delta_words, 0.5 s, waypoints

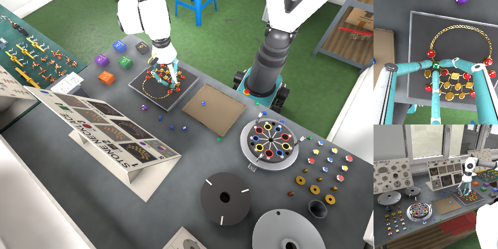R -108 624 518, 0 100 0, -50 0 87, 17, tips 0 -15 200, 13 7 199, -13 8 200. Base. Camera 668, -6 88 46, 100 7 0

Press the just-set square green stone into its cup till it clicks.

R up 4 tipaway 0 close 9t500505500i496498501m505497500 B500500500
